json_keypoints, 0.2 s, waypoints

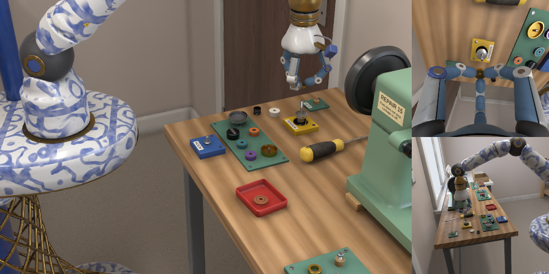R 603 -2 102, 0 0 -100, -100 6 -1, 15, tips 0 -16 133, 13 8 133, -13 8 133. Base. Camera 306 -1210 738, 6 85 -53, 100 -8 -3
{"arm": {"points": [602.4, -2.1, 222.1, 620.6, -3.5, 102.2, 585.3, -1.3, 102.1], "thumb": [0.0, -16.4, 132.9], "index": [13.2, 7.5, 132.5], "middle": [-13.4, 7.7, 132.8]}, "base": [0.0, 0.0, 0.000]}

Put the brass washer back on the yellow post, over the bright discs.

{"arm": {"points": [603.7, -16.3, 222.3, 614.4, -15.8, 102.4, 594.1, -16.9, 102.3], "thumb": [0.0, -14.0, 131.6], "index": [9.3, 5.5, 129.7], "middle": [-9.4, 5.4, 130.3]}, "base": [0.0, 0.1, 0.000]}
